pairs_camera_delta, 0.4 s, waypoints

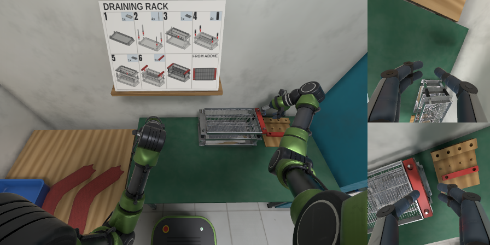R 468 -43 888, 3 40 91, 98 19 -11, 35, tips 0 -27 146, 12 25 146, -12 26 147. L -122 61 753, -4 34 94, -17 -93 33, 22, tips 0 20 145, 12 -19 146, -12 -19 146. Base. Head 0 55. Camera 1716, 0 -57 -82

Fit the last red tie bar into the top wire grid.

R: position x=+62 y=+14 z=+12 rotation rx=+0.2 ry=+17.9 rz=+24.8 grip=+1 thumb thumb_x=+0 thumb_y=+0 thumb_z=+0 index index_x=+0 index_y=+0 index_z=+0 middle middle_x=+0 middle_y=+0 middle_z=+0 | L: position x=+0 y=+0 z=+0 thumb thumb_x=+0 thumb_y=+0 thumb_z=+0 index index_x=+0 index_y=+0 index_z=+0 middle middle_x=+0 middle_y=+0 middle_z=+0 | base forward=+0 left=+0 turn_left=+0.0
